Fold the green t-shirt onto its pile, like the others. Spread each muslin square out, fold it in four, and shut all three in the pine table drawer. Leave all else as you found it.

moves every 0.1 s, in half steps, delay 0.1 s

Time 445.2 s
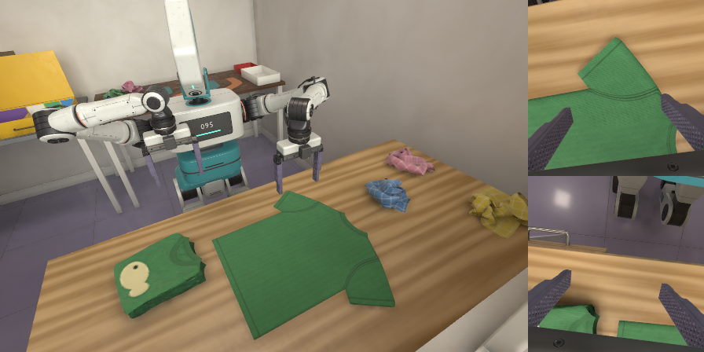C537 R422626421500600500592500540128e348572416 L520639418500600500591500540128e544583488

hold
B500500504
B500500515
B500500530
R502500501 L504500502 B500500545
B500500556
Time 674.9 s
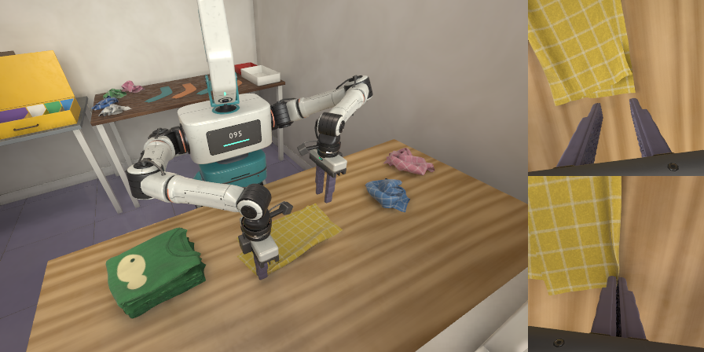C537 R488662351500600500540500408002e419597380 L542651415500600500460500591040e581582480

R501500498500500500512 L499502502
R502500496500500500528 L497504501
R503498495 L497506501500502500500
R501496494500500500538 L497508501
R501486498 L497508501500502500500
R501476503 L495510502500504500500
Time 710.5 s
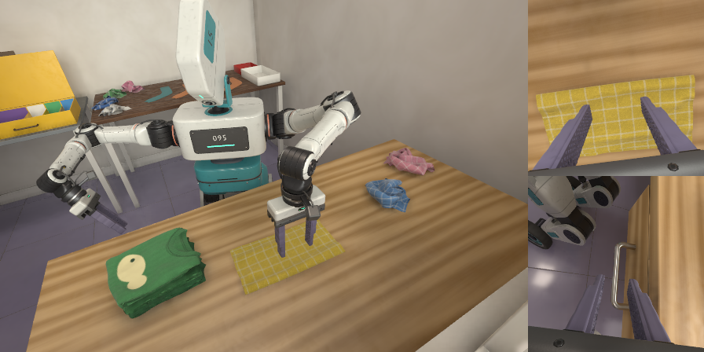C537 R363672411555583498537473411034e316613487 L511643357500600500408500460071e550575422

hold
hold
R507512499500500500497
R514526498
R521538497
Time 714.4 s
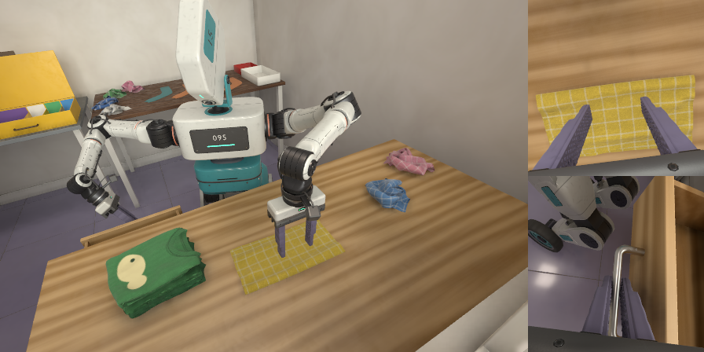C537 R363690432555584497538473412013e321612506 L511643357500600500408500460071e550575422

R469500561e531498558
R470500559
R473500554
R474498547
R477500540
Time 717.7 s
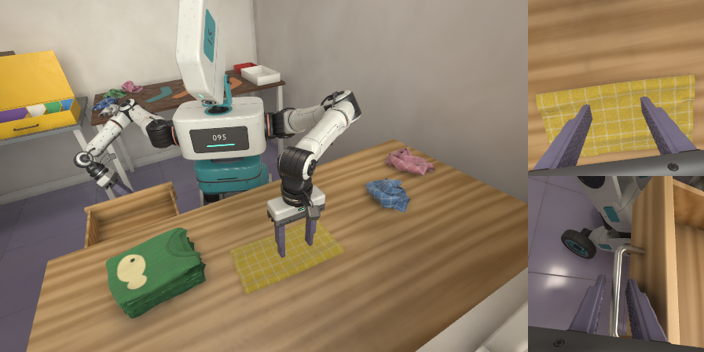C537 R343690472555583497536473411030e342607535 L511643357500600500408500460071e550575422

R453438503e493488492
R460430500e493484492
R475426492504502502503
R493422483507506504500
R506420470509508505504
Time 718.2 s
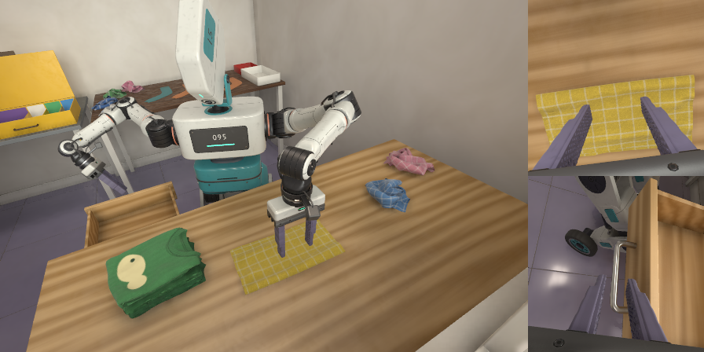C537 R334674472554584497535474410030e340603533 L511643358500600500408500460071e550575422

R515420456509510505500
R522426448510512507503
R525436446510512507500
R529448443508514506504
R532456440506516505500
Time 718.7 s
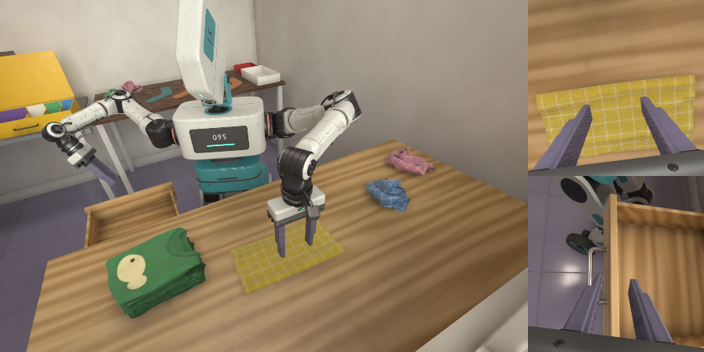C537 R337653460548588500528484405037e337594528 L511643358500600500408500460071e550575422

R539460441506516505504
R543466441505516507500
R545472442504514506500
R547478443504514506500
R548484446504514504505
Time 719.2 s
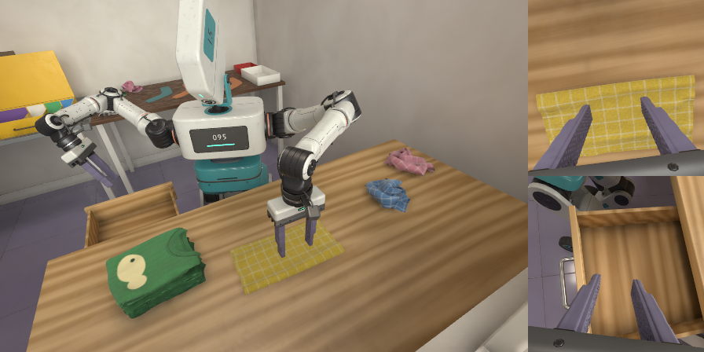C537 R348643444542591499515492401045e332588519 L511643357500600500408500460071e550575422

R547490447504512504500
R535494462503510504500
R515498483
hold
R500500500
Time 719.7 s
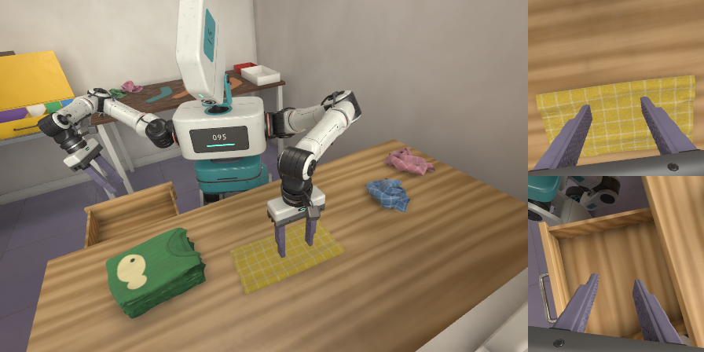C537 R358641433537593499506496400050e327586509 L511643357500600500408500460071e550575422

hold
R505502487498496499500
R513504466496490498500
R521504450495486497500
R524504443493486496500
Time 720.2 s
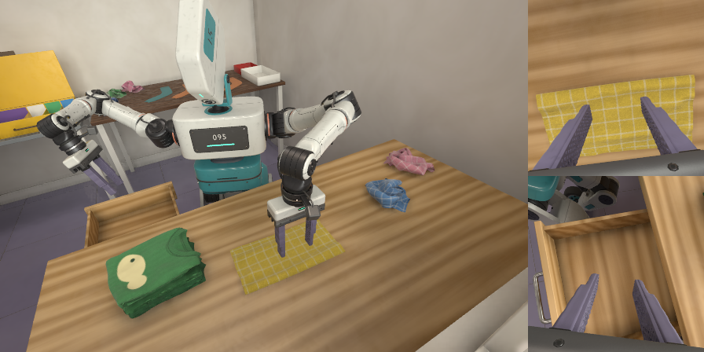C537 R359641430538592498509495401050e325587505 L511643358500600500408500460071e550575422

R525504441493484496500
R525504441493484496500
R526502439493484496500
R529500438491484495500
R530500437491482495500
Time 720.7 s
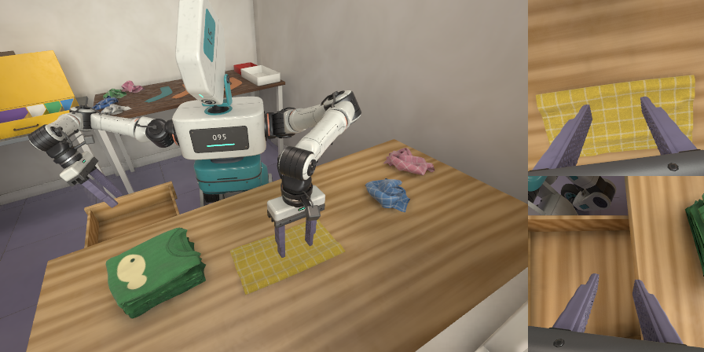C537 R366642414542591499524488404050e317597485 L511643358500600500408500460071e550575422

R530500437491482495500
R533498436494486499503
R539492437498496508500
R549482439500504513504e544542374
R562472444502506514500e544494390
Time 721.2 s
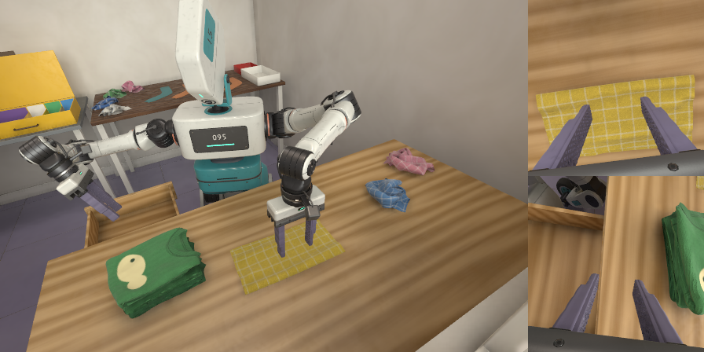C537 R375641396542591500535483408050e319620454 L511643357500600500408500460071e550575422

R573466449502506514505e544462404
R581464456502506514500e548452414
R580470462502508514500e549446426
R579482468501512512500e544446444 Le502494501
R575494471499520506503e538450461
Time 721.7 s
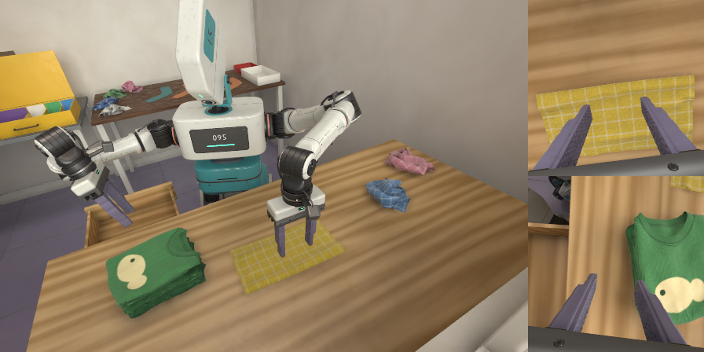C537 R394633383529596501532491406055e333611427 L511643357500600500408500460071e550575422

R576498474499526502500e533460470
R577498476500530500500e540472466
R580500480497532501500
R581502483497532501500
R581500485500530500500
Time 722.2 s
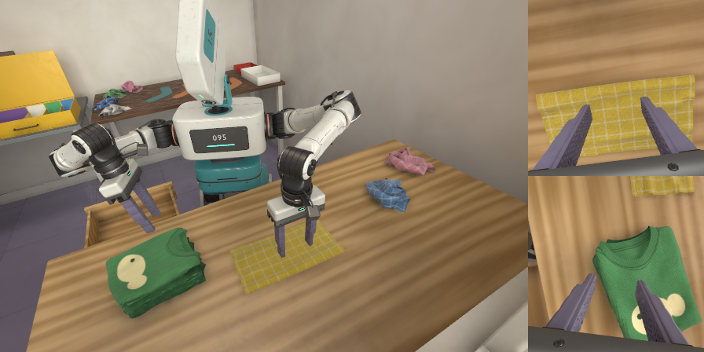C537 R415632376524597495508492401058e344601417 L511643357500600500408500460071e550575422

R582500488500530500504
R581500491497532501500
R579500495497532501505
R577498499500530500500
R575500502500530500500
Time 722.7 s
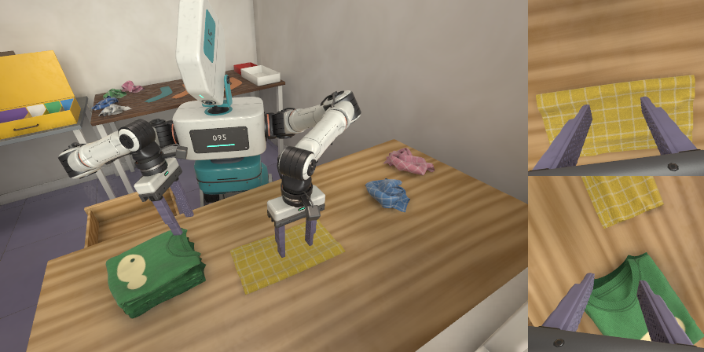C537 R438632373519597487479492403063e361597407 L511643357500600500408500460071e550575422

R573500506498530499500
R572502508497530496503
R573504510496532494500
R572508512497532492500
R572510516497530492500
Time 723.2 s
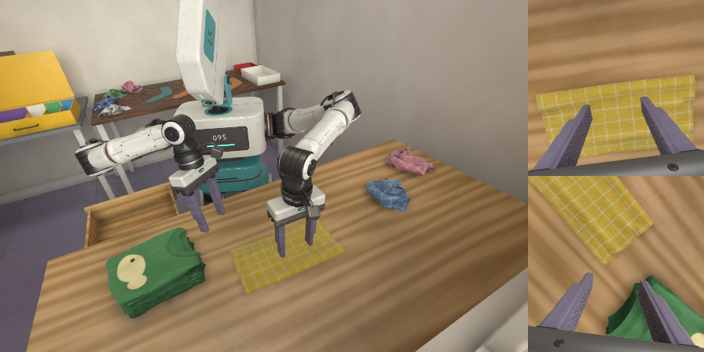C537 R458632375516597481451491413066e378592403 L511643357500600500408500460071e550575422

R571512516497528492500 L500504500
R569514515499528493500 L500508500
R564518515498528495504 L502514501
R563520516496526494500 L502518501
R560522515496526494505 L502522501
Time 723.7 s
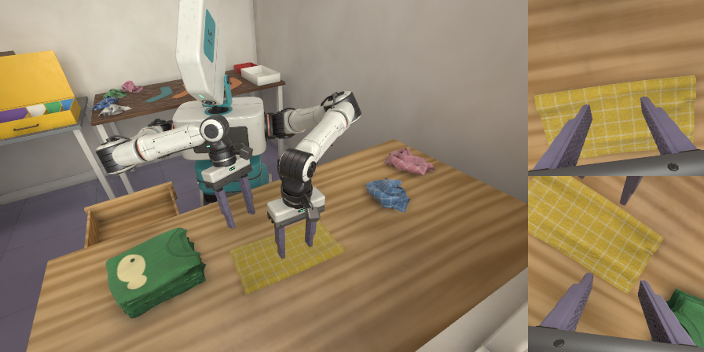C537 R477636379516596476429494430066e394590402 L511645357500600500408500460071e551575422

R555524512498526495500 L500526500
R552524508499524493500 L503528499
R549526509497524492500 L503526499
R544530506498522495500 L500524500
R540538505500516496500 L500524500
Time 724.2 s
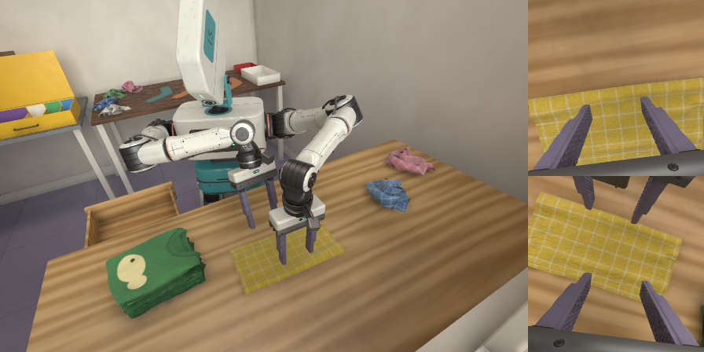C537 R492643382514594470414497449071e408591403 L511652357500600500408500460071e552578421

R537548503500510496500 L502520501
R532556503500508496500 L502516501500498500500
R526546502501506498500 L500510500
R512522499
L500500500
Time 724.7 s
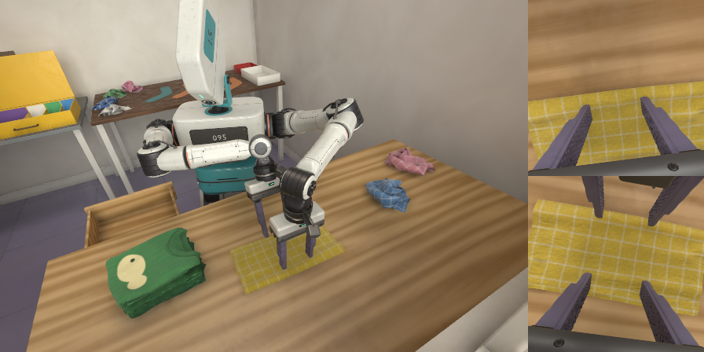C537 R501655383513594469409499459071e417597404 L512657358500600500409500459071e552580420

hold
R499500502
R500504500501502498500 L500502500500502500500
R500508500 L499508497
R501514498500502500500 L499514497500502500500
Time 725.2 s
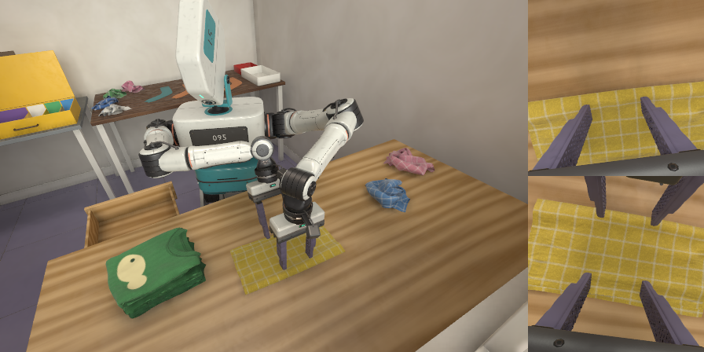C537 R502656383514594469408500460071e417598404 L512657358500600500408500460071e552580420

R501518498500504500500 L499520497500504500500
R500522500501504498500 L501522498500504500500
R500526500 L501524498
R500524500 L500524500500502500500
R500520500 L500522500
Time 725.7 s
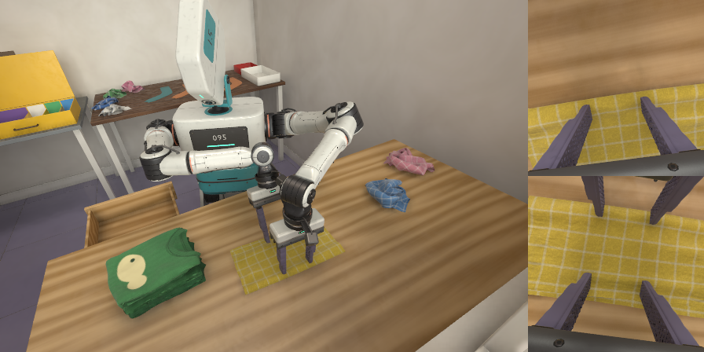C537 R502661383514594469407501462071e417600403 L511662357500600500407500462071e552582419

R500514500 L500514500
L500506500
R500504500
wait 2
R498504499500502500495 L498502499500500500495
R496504498500502500490 L496502498500500500490
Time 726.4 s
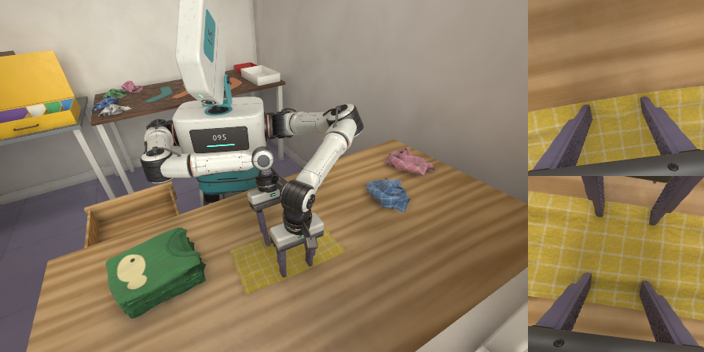C537 R502664383514594469407501462071e417602403 L511665357500600500407500463071e552584418

R496504498 L495502497
R495504497501500498490 L495502497500500500490
R496504498501500498493 L496502498500500500493
R496504498500500500490 L496502498500500500490
R496504498502500501494 L496502498500500500494
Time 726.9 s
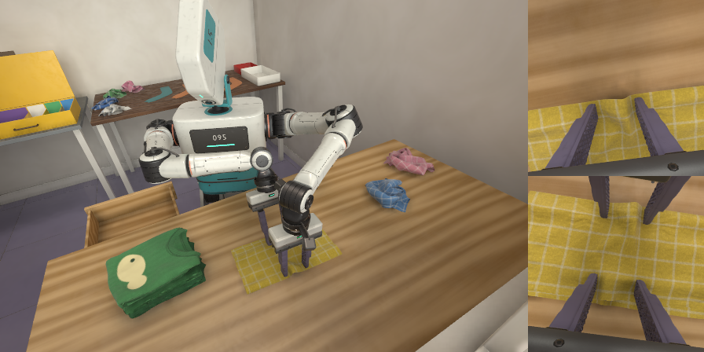C537 R501664382514594468407501463054e416602403 L511665357500600500407500463055e552584418

R496504498502500501490 L496502498500500500490
R496504498 L496502498
R496502498 L496502498
R496504498501500498500
R498504499
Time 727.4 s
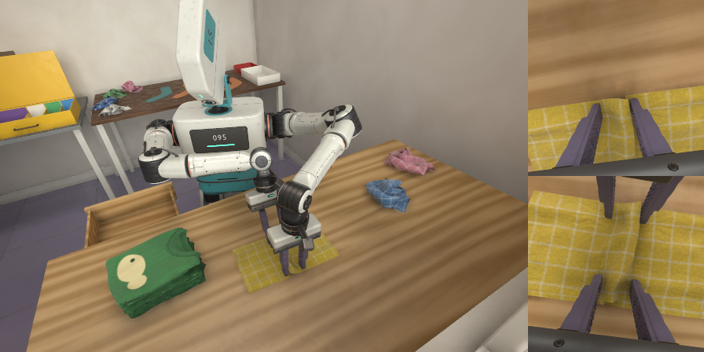C537 R500664382513594469407501463040e416602403 L510665356500600500407500463041e551584417

hold
hold
R498504499500500500496 L498502499500500500495
R496504498500500500490 L496502498500500500490
R495504497 L496502496
R496504498502500501494 L496502496500500500490
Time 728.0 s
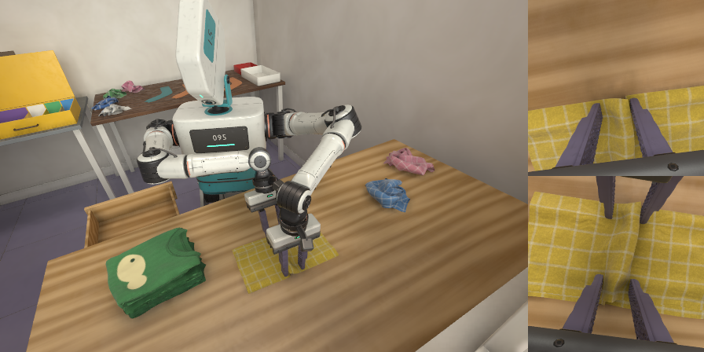C537 R499664382514594468407501463030e415602403 L509665356500600500407500463041e551584417

R496504498 L496502498
R496504498500500500494 L496502498500500500490
L496502498500500500490
R496502498500500500495 L496502498500500500490
R495504497 L496502498
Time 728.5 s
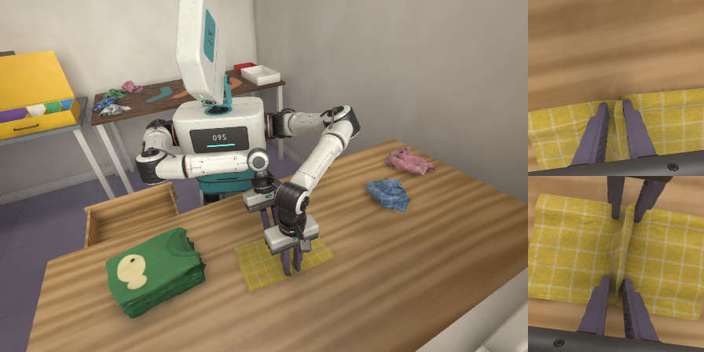C537 R498664381514594468407501463018e414602402 L508665355500600500407500463022e550584417

R496504498500500500493 L497502496500500500493
R496502498500500500493 L497502496500500500493
R496504498 L496502498500500500494
R495504497 L495502497500500500494
R495502497502500501500 L496504496500500500495
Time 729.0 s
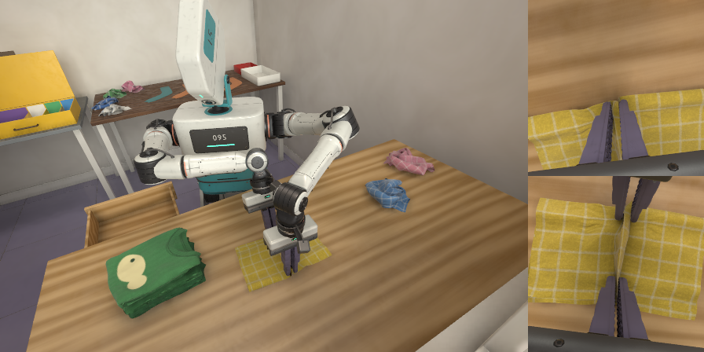C537 R498664381514594468407501463004e413602402 L507665355500600500407500463011e549584416

hold
R498504499500500500495
R498504499500500500500
hold
R500504500
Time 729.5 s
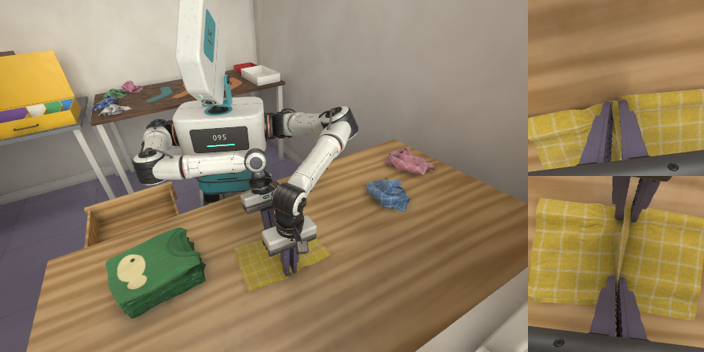C537 R497664381514594468407501463003e412602402 L507665355501600500407501463011e548584416

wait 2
R500486500 L500486500
R500466500 L500466500
R500452500 L500450500e495474509
R500448500 L500448500
R500452500 L501452498
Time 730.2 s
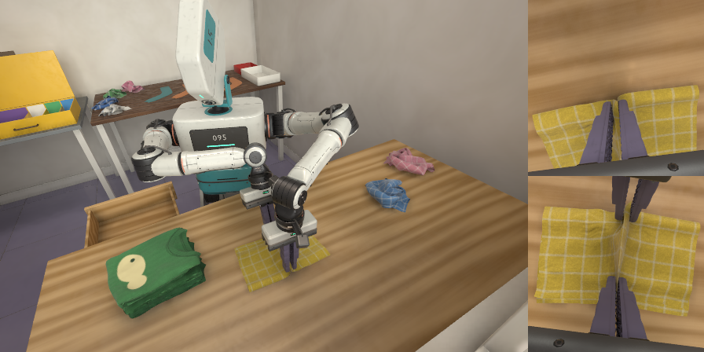C537 R497658381514594469407501463003e412599402 L507659355500600500407500463010e548581417

R500460500 L501460498
R500476500 L500476500
R500492500
hold
hold
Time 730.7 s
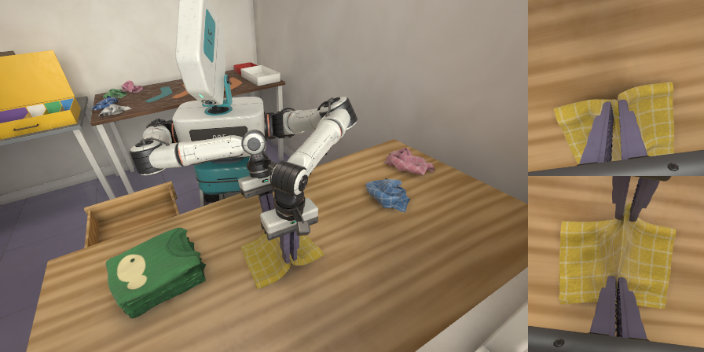C537 R497649381514594469407501463003e413594403 L507650355500600500407500463010e547578418

R500500500
R500492500 L500492500
R500476500 L500478500499500502500
R500464500499500502500 L500464500
R498460499499498502500 L499458502499498502500
R497456501499498502500 L497456501499498502500
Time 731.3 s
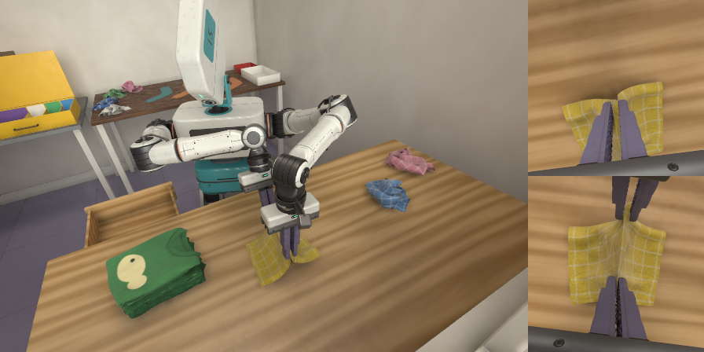C537 R497644381513594468407500462003e413592404 L507645355499600500407499463010e547576419

R496452500498498504500 L497454501499496502500
R496452500498496504500 L499452502500496504500
R496452500498494504500 L497452501498496504500
R492452498497494505500 L498452499498494504500
R488452496496494507500 L494452499497492505500
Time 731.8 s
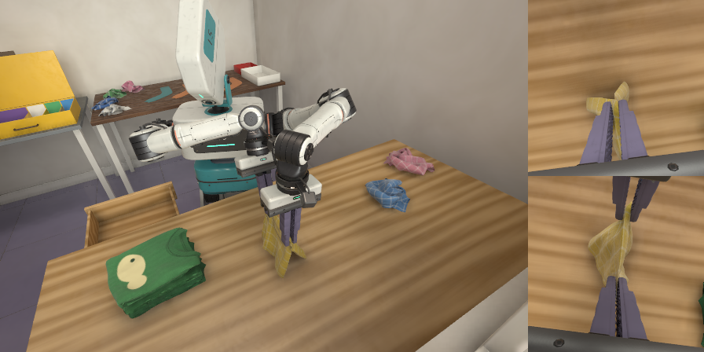C537 R495631380512594468409497459003e414585406 L506632355496600498409496459010e546572421

R480454495496490507500 L489452499496490507500
R468454488495484509500 L481452497495486509500
R454454484495480511500 L472454493495480511500
R447454480494478512500 L464456491494476512500e488480510
R439460478494474512500 L460460491492474512500
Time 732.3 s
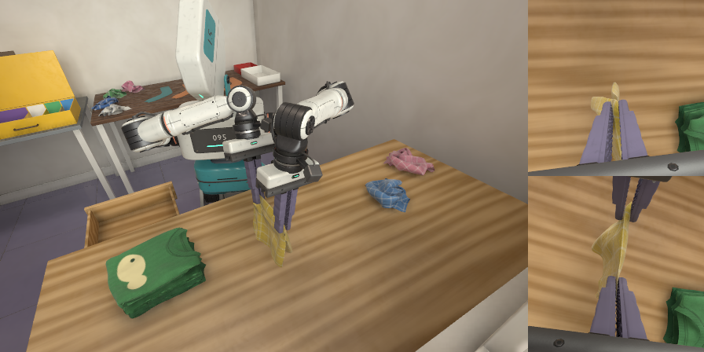C537 R487618378509593465416488447003e411579408 L501619354489599493416487447010e545569423

R436466476492472512500 L457466492492472512500
R437474475492472512500 L456474494492472512500
R440480476493474510500 L461480494490472511500
R441486479492474507500 L460486495491474509500
R441492479492474507500 L459490497492474507500
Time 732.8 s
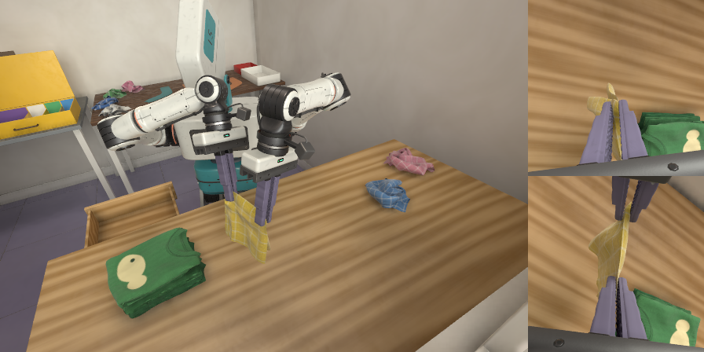C537 R470610371509591460434476429003e396576407 L490611352482597481435474429010e542564426

R441494479494474508500 L457492501493474505500
R442494482495474506500 L459494502493474505500
R444494483493474505500 L456494502493474505500
R444494483493474505500 L455494504493474505500
R446494484494476504500 L457494505494476504500
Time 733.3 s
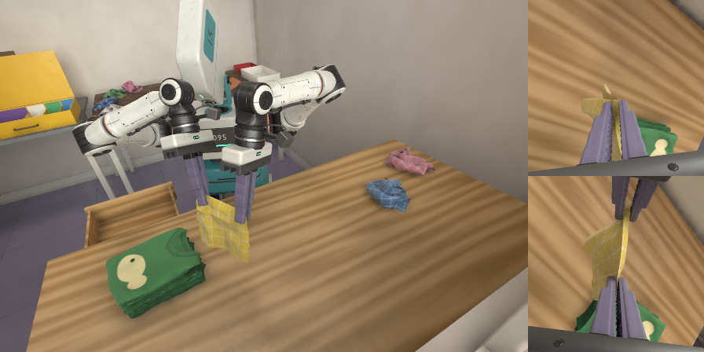C537 R454608366515589456455467417003e378579407 L478609352483594470455466417010e539559428

R447496485496476503500 L460496504494476504500
R451498486496476503500 L458496503495478502500e463476511
R454498485495478502500 L460498504495478502500e459478511
R455498486495480502500 L463498506495480502500
R459498488496482503500 L465500507496482503500
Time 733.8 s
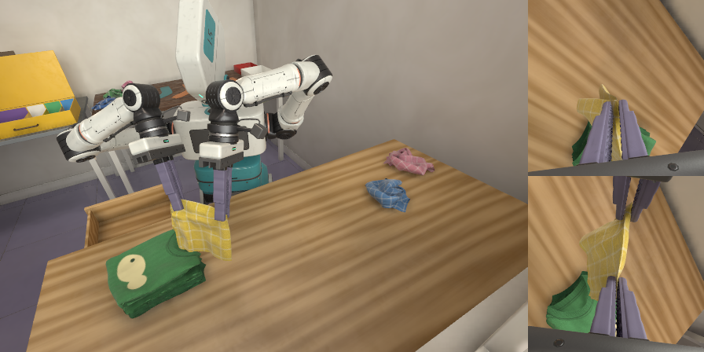C537 R440607362523587456475461411003e363584410 L467608354489592462475460412010e530553431

R463500488496484503500 L468498506497482501500
R467500490497484501500 L469500504497484501500
R477500493498488499500 L478500504497490501500
R490500497 L490498502
R498500499 L500498500500498500500
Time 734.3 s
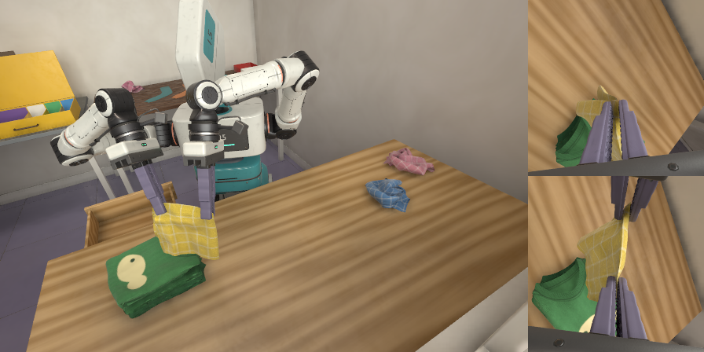C537 R432607359528586457488459410003e354589413 L459608355493590458487457410010e521550432

R500500500499500502500
hold
hold
hold
hold
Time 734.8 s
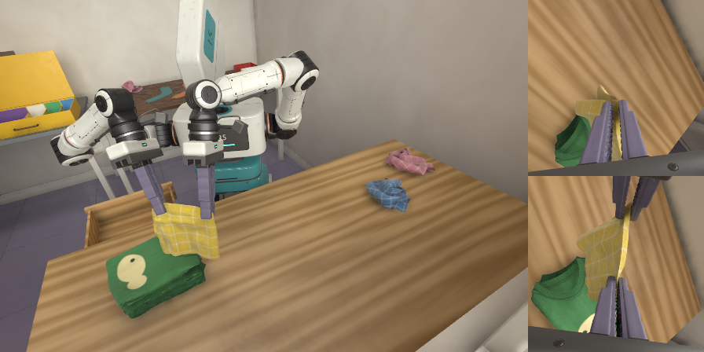C537 R432607359528586457488459410003e354589413 L459608355494591458488458410010e521550432

hold
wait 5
B500500499
B500500496
B500500493
B500500491
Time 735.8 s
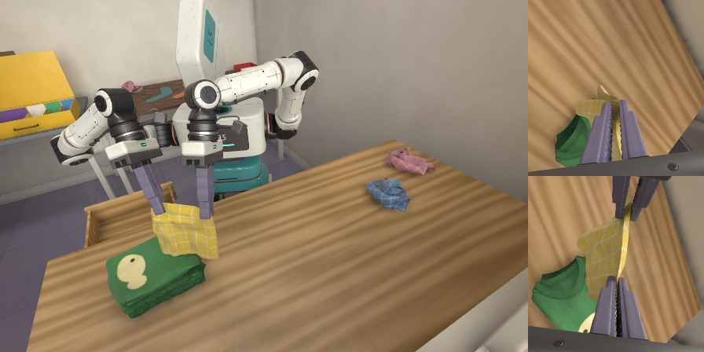C537 R431607360527586457487459410003e354589413 L458608355493591458487458410010e521550432

B500500489
B500500487
B500500486
B500500485
B500500484
